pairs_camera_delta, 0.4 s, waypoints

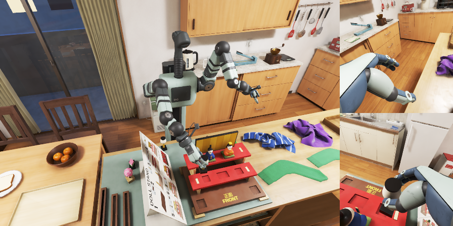R 163 227 827, 64 56 53, 11 61 -78, 32, tips 12 17 104, 20 61 106, 5 61 105, -9 36 47. L 604 -98 1194, 62 74 27, -38 58 -72, 66, tips 13 0 105, 20 -78 105, 5 -79 105, -9 -34 55. Base. Camera 942, -3 -79 -62

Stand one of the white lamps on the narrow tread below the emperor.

R: position x=+25 y=+44 z=+27 rotation rx=-0.3 ry=-3.4 rz=-3.4 grip=-15 thumb thumb_x=+1 thumb_y=+14 thumb_z=-3 index index_x=-1 index_y=-8 index_z=-1 middle middle_x=+0 middle_y=-7 middle_z=-2 ring ring_x=+0 ring_y=+0 ring_z=+0 | L: position x=+0 y=+0 z=+0 grip=+1 thumb thumb_x=+0 thumb_y=+0 thumb_z=+0 index index_x=+0 index_y=+0 index_z=+0 middle middle_x=+0 middle_y=+0 middle_z=+0 ring ring_x=+0 ring_y=+0 ring_z=+0 | base forward=+0 left=+0 turn_left=+0.0
